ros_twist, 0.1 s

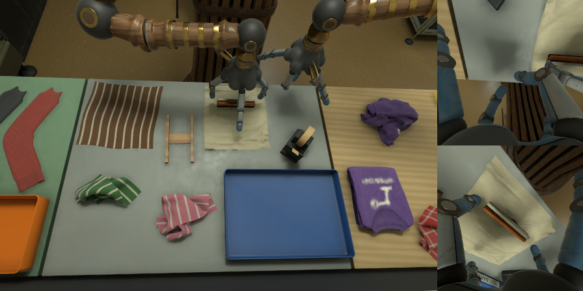R 382 -2 55, 0 1 -100, -1 100 1, 162, tips 0 -91 179, 145 0 158, 0 91 179, -146 0 158. L 348 194 105, 0 0 -100, 76 -65 0, 32, tips 0 26 179, 146 0 157, 0 -26 179, -146 0 157. Base. Camera 890 -125 800, -37 7 -93, 1 100 7

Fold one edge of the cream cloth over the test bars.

right_twist: {linear: {x: -0.015, y: -0.083, z: 0.045}, angular: {x: 0.01, y: 0.00, z: 0.23}}
right_gripper: {position: 0.162}
right_thumb: {thumb_x: 0.000, thumb_y: 0.000, thumb_z: 0.000}
right_index: {index_x: 0.009, index_y: 0.000, index_z: -0.010}
right_middle: {middle_x: 0.000, middle_y: 0.000, middle_z: 0.000}
right_ring: {ring_x: 0.000, ring_y: 0.000, ring_z: 0.000}
left_twist: {linear: {x: 0.000, y: 0.000, z: 0.000}, angular: {x: 0.00, y: 0.00, z: 0.00}}
left_gripper: {position: 0.032}
left_thumb: {thumb_x: 0.000, thumb_y: 0.000, thumb_z: 0.000}
left_index: {index_x: 0.000, index_y: 0.000, index_z: 0.000}
left_middle: {middle_x: 0.000, middle_y: 0.000, middle_z: 0.000}
left_ring: {ring_x: 0.000, ring_y: 0.000, ring_z: 0.000}
cmd_vel: {linear: {x: 0.000, y: 0.000}, angular: {z: 0.00}}
